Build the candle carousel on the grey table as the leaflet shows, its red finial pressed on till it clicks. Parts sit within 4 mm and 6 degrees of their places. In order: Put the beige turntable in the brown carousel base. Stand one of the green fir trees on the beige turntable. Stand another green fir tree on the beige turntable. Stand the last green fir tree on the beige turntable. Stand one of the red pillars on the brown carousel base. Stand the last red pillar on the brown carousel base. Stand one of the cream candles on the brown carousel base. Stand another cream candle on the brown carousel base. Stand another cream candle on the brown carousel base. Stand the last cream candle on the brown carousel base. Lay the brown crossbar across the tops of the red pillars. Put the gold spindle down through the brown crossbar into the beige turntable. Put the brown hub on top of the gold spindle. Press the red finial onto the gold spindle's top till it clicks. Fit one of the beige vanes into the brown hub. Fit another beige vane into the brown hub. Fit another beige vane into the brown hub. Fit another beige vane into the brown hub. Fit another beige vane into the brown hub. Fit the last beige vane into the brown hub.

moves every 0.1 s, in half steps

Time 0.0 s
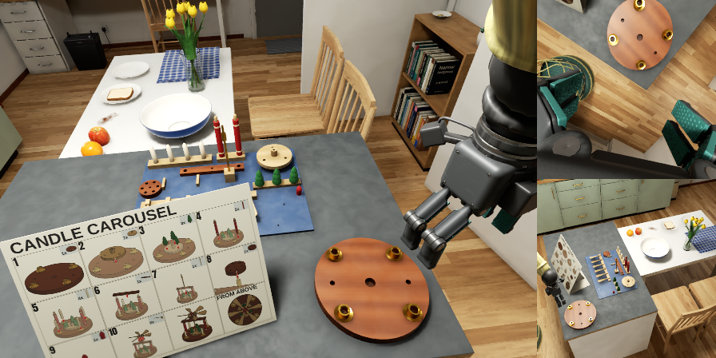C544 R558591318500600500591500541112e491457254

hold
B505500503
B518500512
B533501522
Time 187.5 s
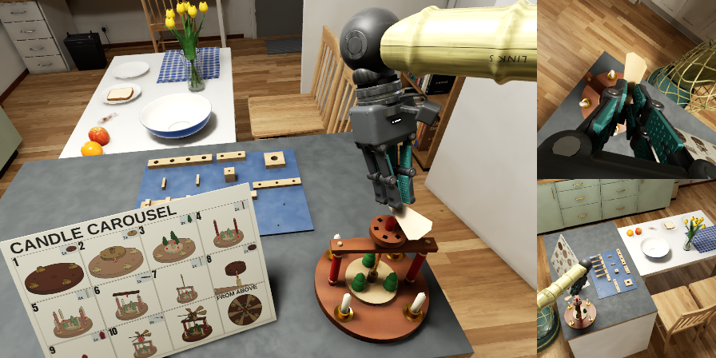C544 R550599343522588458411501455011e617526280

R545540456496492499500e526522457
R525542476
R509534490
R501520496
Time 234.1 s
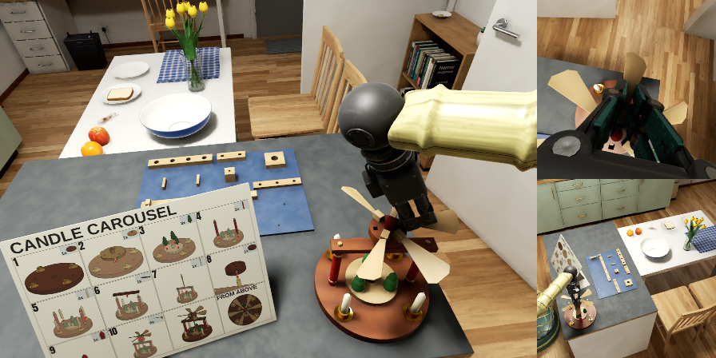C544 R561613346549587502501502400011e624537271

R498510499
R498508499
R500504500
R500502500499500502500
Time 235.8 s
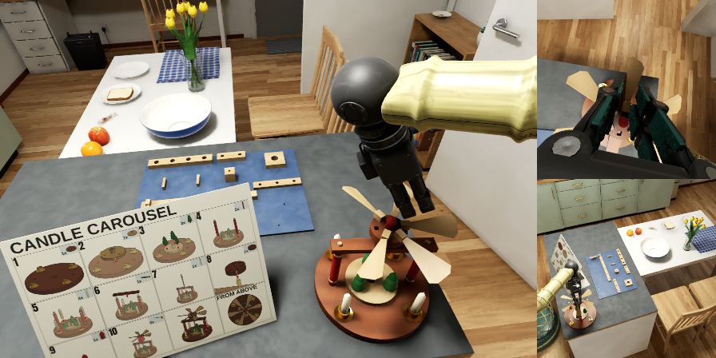C544 R557604349549587499496501400020e619528276

R416484558500526500505
R412498557500526500500e415444604
R412508557499528502500
R415516556501528502500
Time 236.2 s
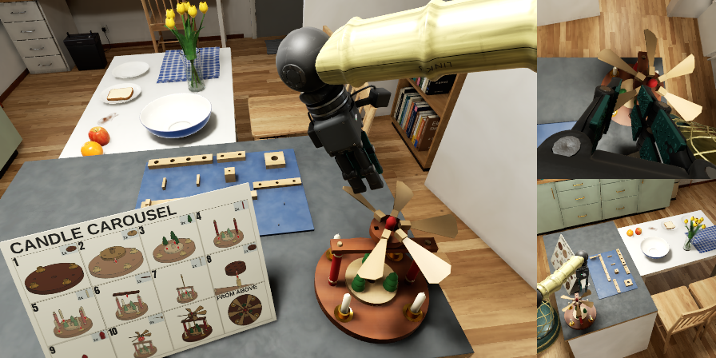C544 R538603362548587489476501403025e601514298

R411518553502528501500
R408522550502528501500
R406524550501526502500
R409528546501526502500
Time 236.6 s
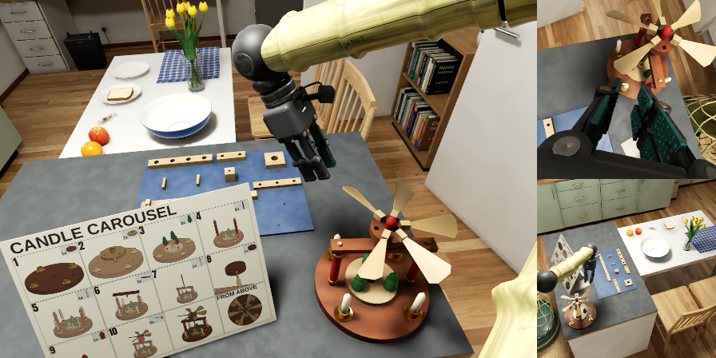C544 R518607373544588480456501410025e581511317

R410530544501528502500e421518570
R408530542502528501500
R409532540502528501500
R407534537501528502500
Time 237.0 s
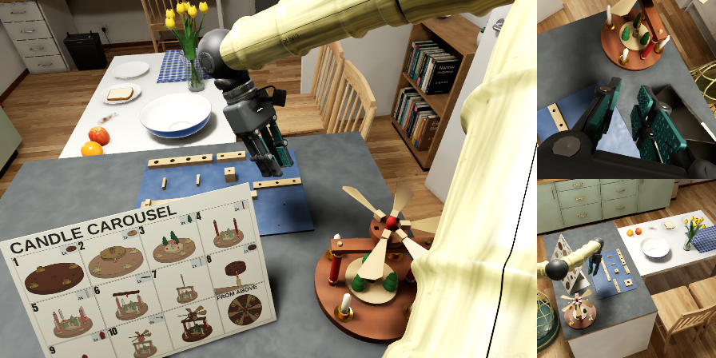C544 R498614383538588471438501421025e562514332

R408534535501526502500
R406536533502526501500
R406536533502526501500
R407536531502526501500
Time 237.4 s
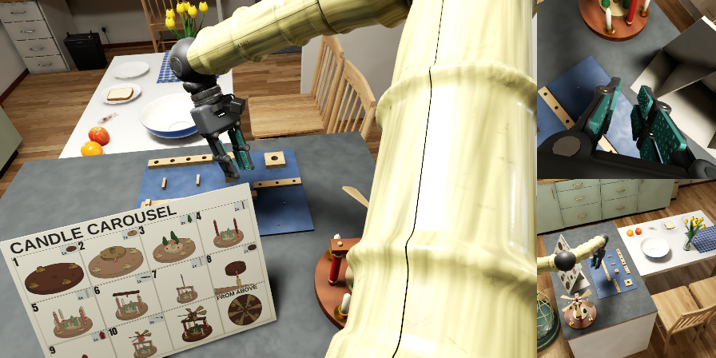C544 R477622391531588464424501435025e544521343

R406538527502526501500
R405540524501528502500
R407542523501528502500
R408542521502526501500
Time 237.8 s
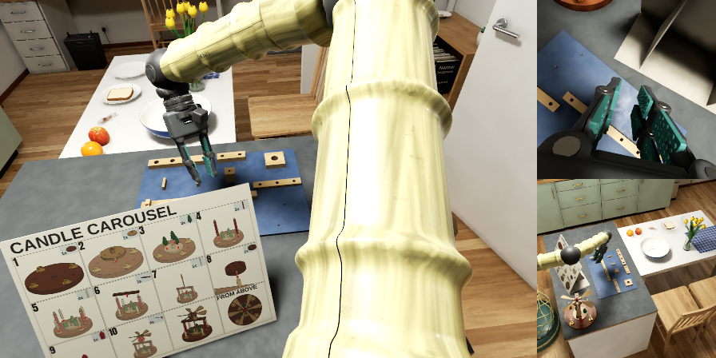C544 R456630396523588459412501452025e527529351

R406542518502526501500
R407544517502526501500
R407546517502526501500
R407548515504524501500
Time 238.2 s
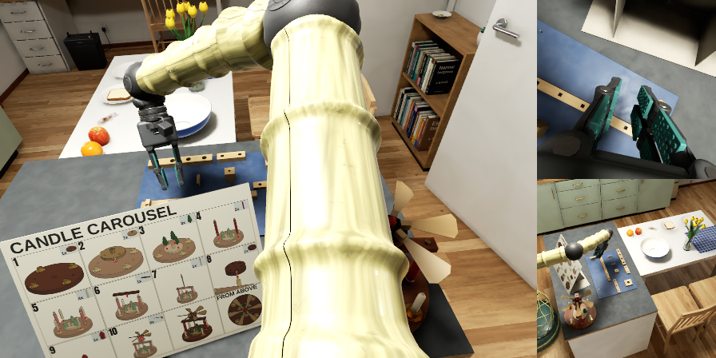C544 R435640400515588455405501470025e511540356

R410550511504524501500
R419550508502522501500
R434546507502518501500
R455540507502512501500
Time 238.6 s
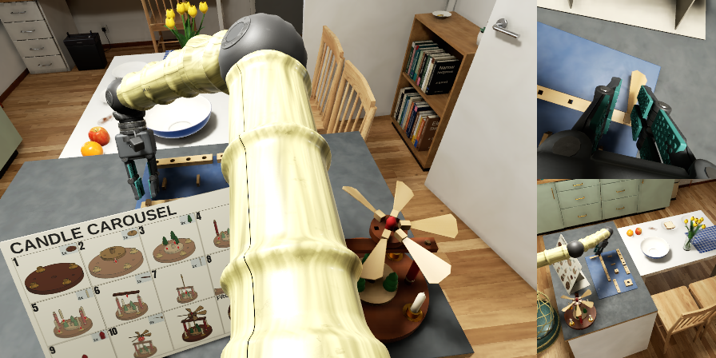C544 R416650402508589454401501486025e496551357

R476530504502508501500
R491516502
hold
hold
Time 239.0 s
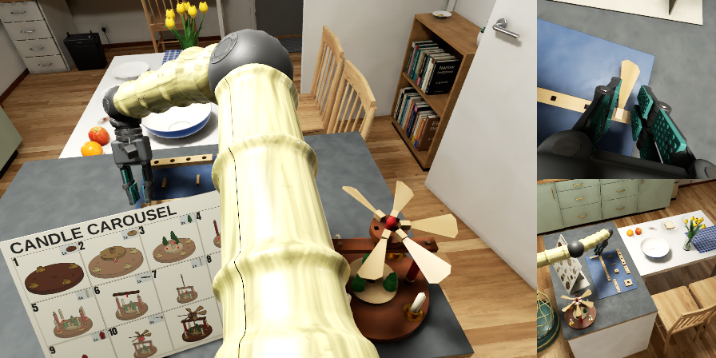C544 R413654403506589455401501489025e493554358

hold
R502518499
R502534499
R501536498
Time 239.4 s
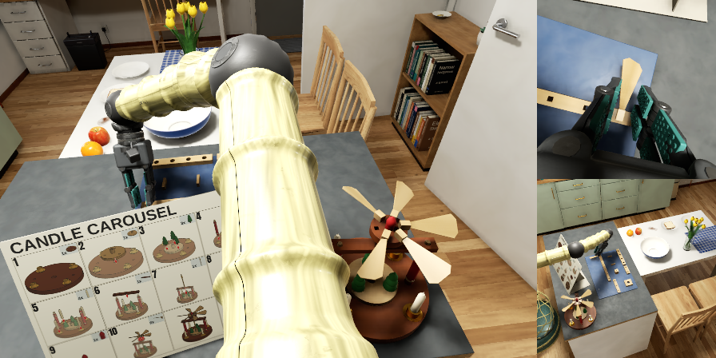C544 R413658402506589455401501489025e493556358

R500526500
R501516498
hold
hold
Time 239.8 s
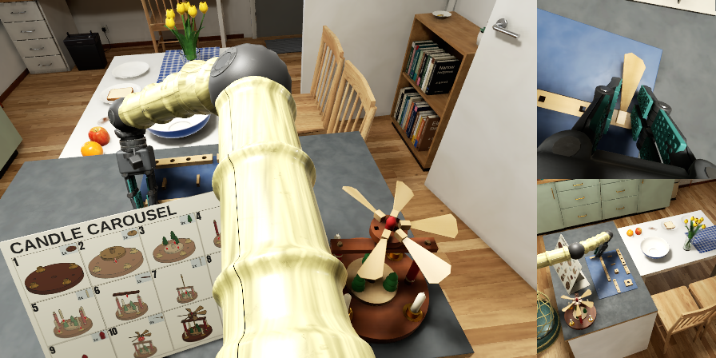C544 R413662402506589455401501489025e493559358

R500498500499500502484
hold
R500500500500500500500
hold
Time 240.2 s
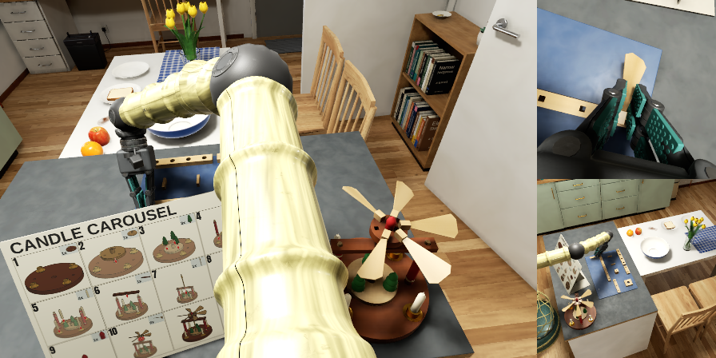C544 R413662402505589455401500489011e493559358

hold
R500500500500500500497
hold
hold
R500480500
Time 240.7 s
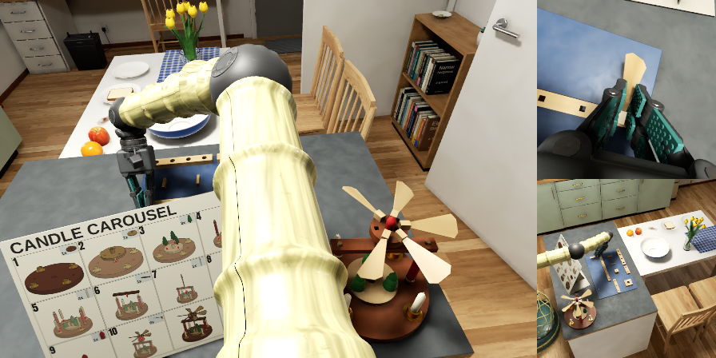C544 R413662402505589455401500489011e493559358

R502458501
R514440502500506500500
R532432504500510500500
R557430511500516500500
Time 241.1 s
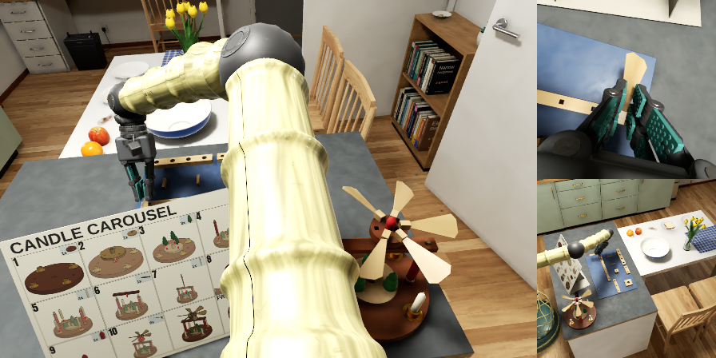C544 R417650403503589455400500493011e499551358

R576438512500522500500
R586442511498526499500
R589444509498528499500
R589448507498528499500
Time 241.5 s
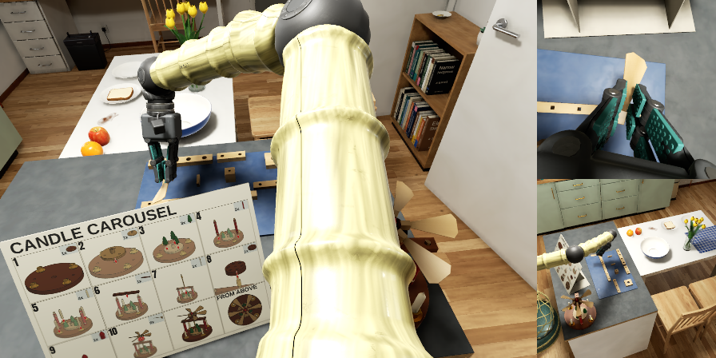C544 R435637405495589455401500512011e519540355

R591452501498528501500e594456475
R592454497498528499500
R592454496498530499500
R591454491498530499500
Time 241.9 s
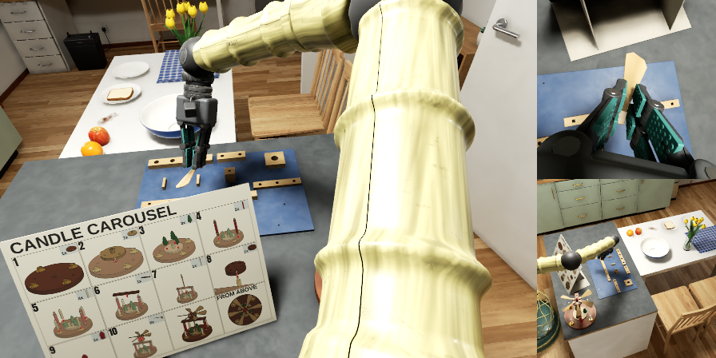C544 R455627405485589456406500533011e540531349

R595456486498532499500
R592458481498532499500
R591458477498532501500
R590458472499532502500
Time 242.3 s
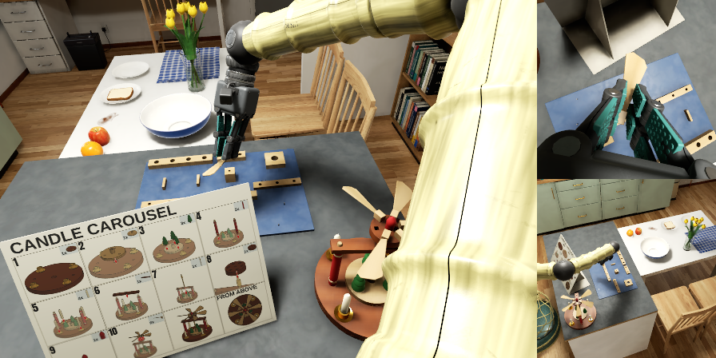C544 R476618401474588461417499555011e562524337

R589460468500532500500
R586462463498534499500
R584464458498534499500
R585466452498534499500
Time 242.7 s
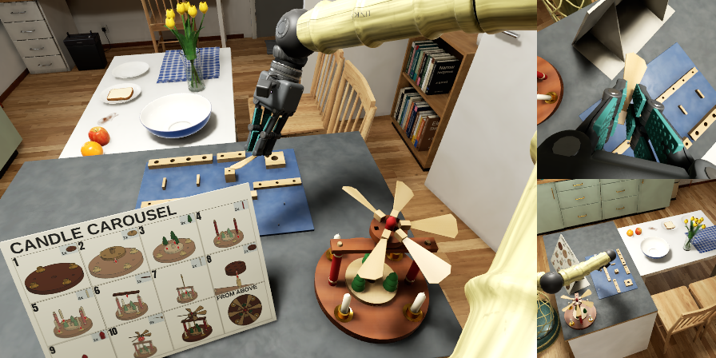C544 R495610393464588469434499575011e583518320

R582468447498532499500
R579470442498532499500
R577472438498532499500
R576474433500532500500
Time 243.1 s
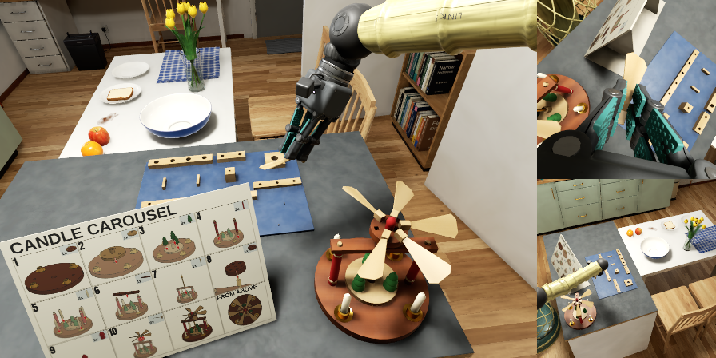C544 R513603380457588479455499589011e603518297

R572476430500532500500
R565482428498530499500
R558488431498528499500
R550494437498524499500
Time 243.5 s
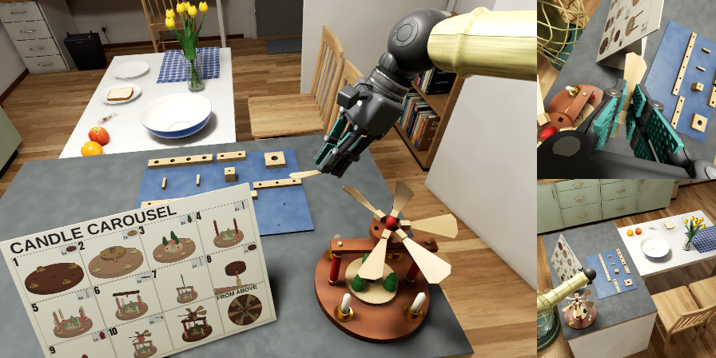C544 R528599365452587491478498598011e621527272

R545500441498520499500
R542504445498520499500e548606420
R533510453498516499500e540620434
R525516461498512499500e527620453
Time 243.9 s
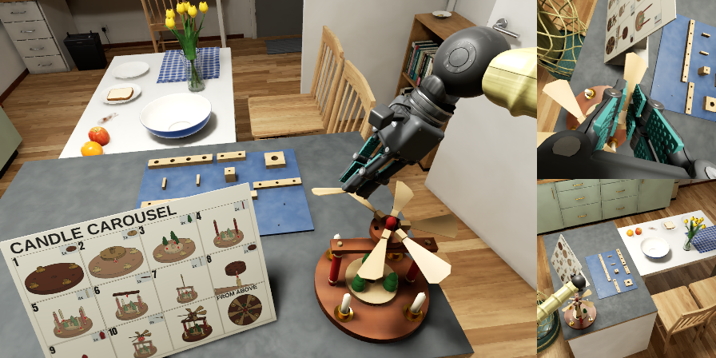C544 R537600352450587498493498600011e631550253

R521520466499510498500
R518524472499510498500
R512528478e504588476
R507526487500502500500e500540484
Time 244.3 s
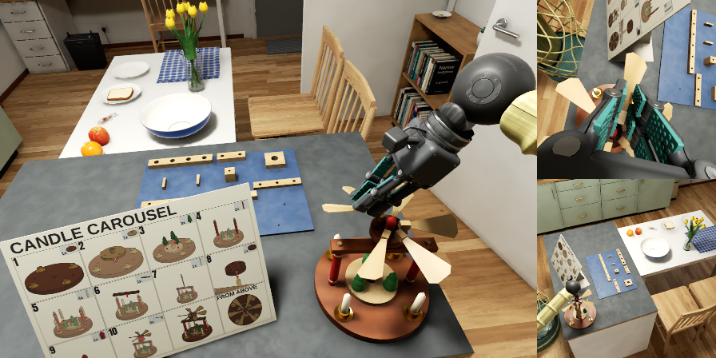C544 R541606346450587501500499600011e634576246

R501516496e500508494
R498504499499500498500
hold
R500498500
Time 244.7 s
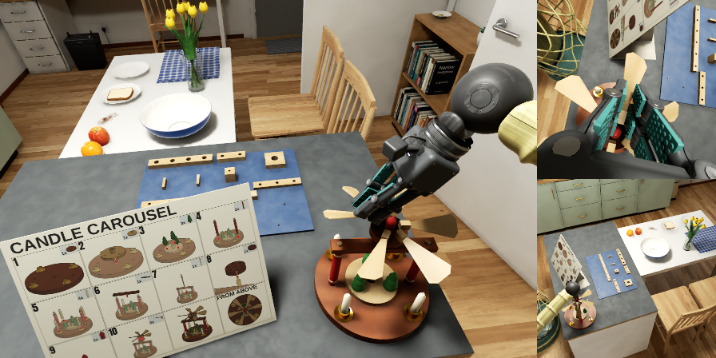C544 R541608346451587501501499600011e634576245

R500500500
R500504500499498496500
R498508499500498494500
R498508499499498496500
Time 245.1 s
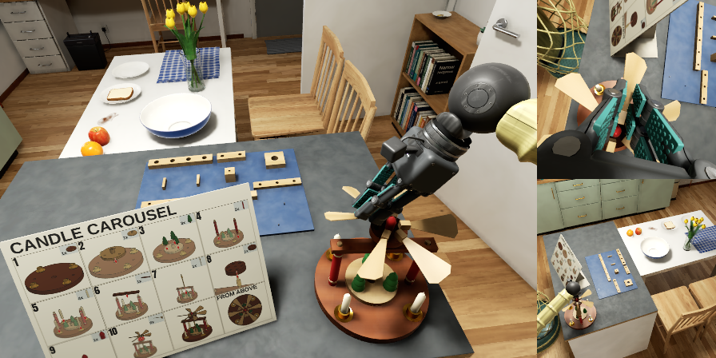C544 R541609346453588500500499600011e634574246

R499510498
R500510500e502492499
R500510500
R498510499
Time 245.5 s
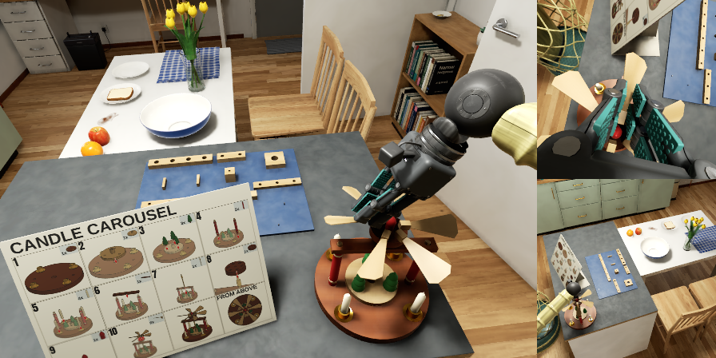C544 R541611346453588500499500600011e634573246

R496510499
R498498499
hold
hold
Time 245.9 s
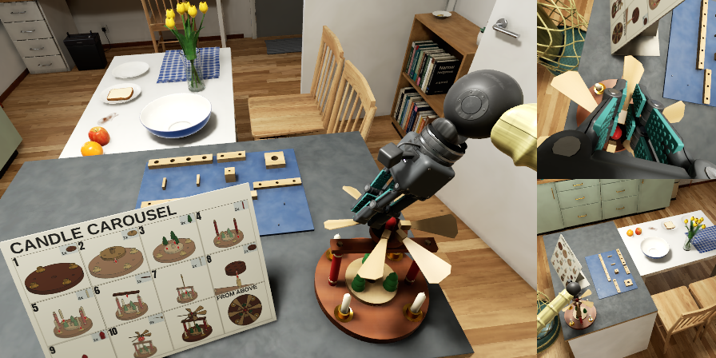C544 R541611346453589500499500600011e634572246

hold
hold
hold
hold
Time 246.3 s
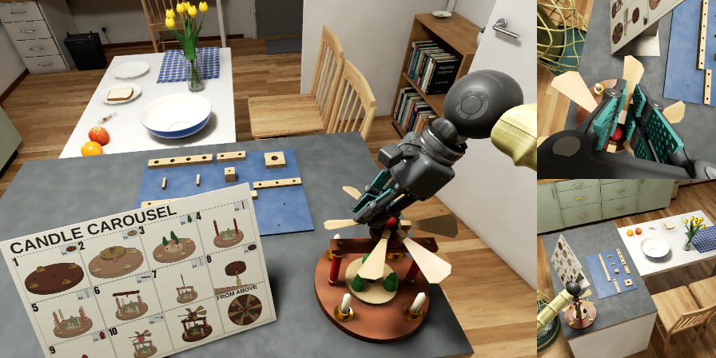C544 R541611346453588500499500600011e634573246

hold
hold
R499490498
R499482498
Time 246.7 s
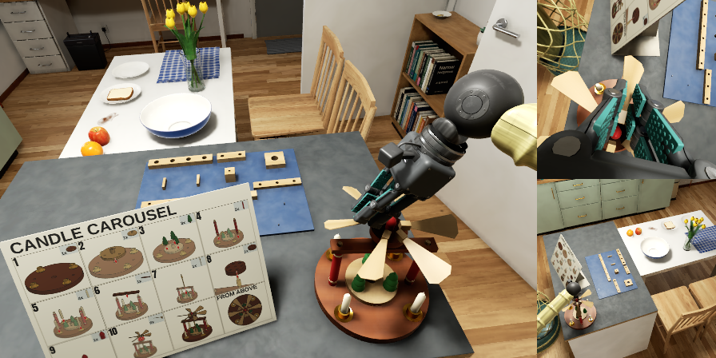C544 R541610346453588500499500600011e634573246

hold
R498496501
hold
R498498499
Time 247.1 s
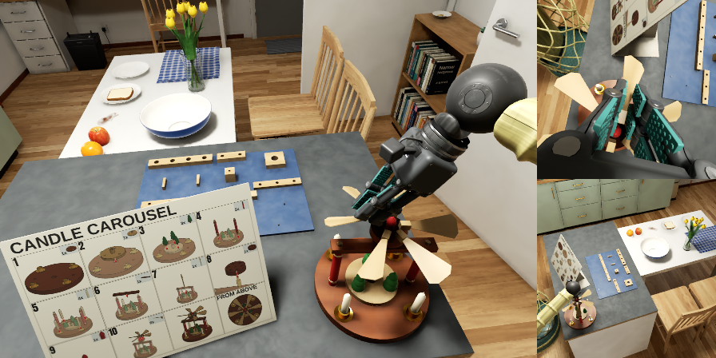C544 R541609346453588500499500600011e634572246

hold
hold
R500500500502500509500e501518490
R502500499501500519500
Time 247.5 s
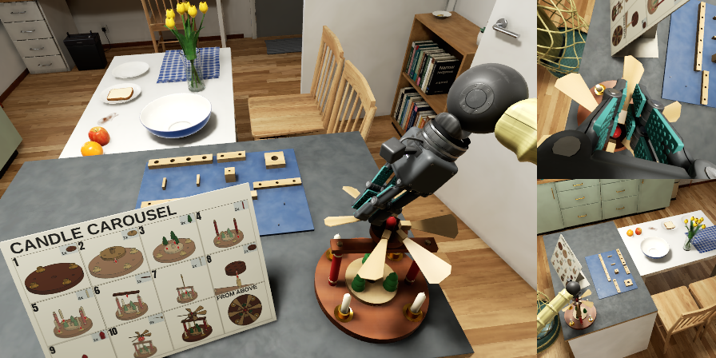C544 R541609346451587500499499600011e634574245

R505500497501500521500
R504500499500498515500e500526485
R500500500500498508500
hold
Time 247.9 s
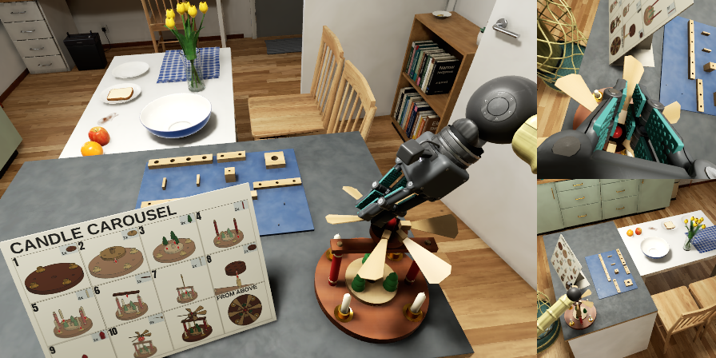C544 R543609346441581500498499600011e634580242

hold
hold
hold
hold
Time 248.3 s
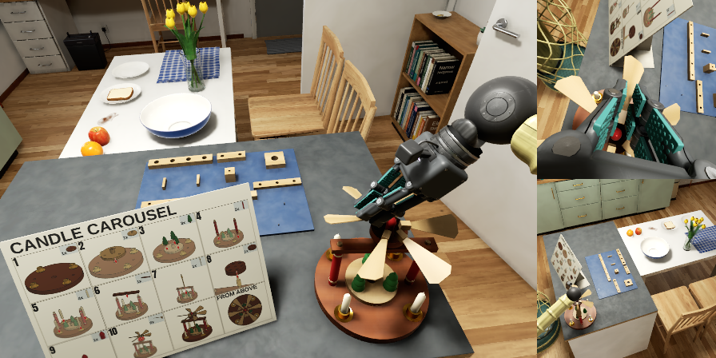C544 R542609345441581500498499600011e634580242

hold
R498502499
R496504501
R496506501
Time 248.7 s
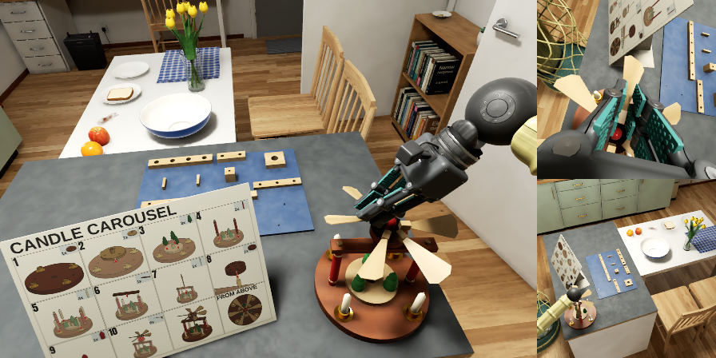C544 R542610345441581500498499600011e634580242

R498508499
R499508498
R500510500
R500510500
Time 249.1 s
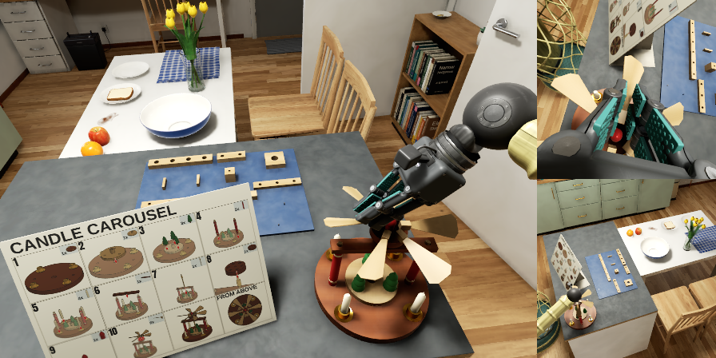C544 R542612346441581500498499600011e634581242

R498508499499500498500
R496508499499502496500
R496508501500502494500
R496508501
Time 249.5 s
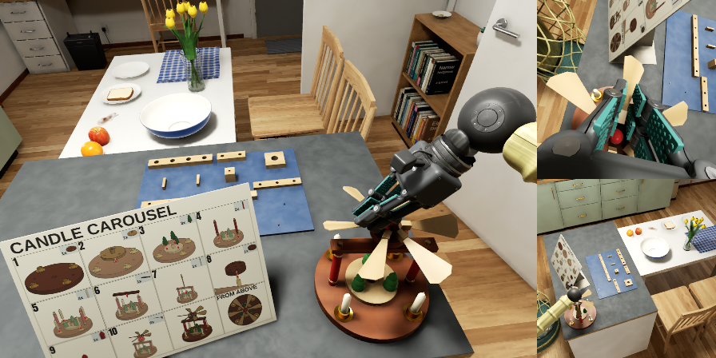C544 R542614346443582500499500600011e634579242

R498504501501500496500
hold
R498498499
hold
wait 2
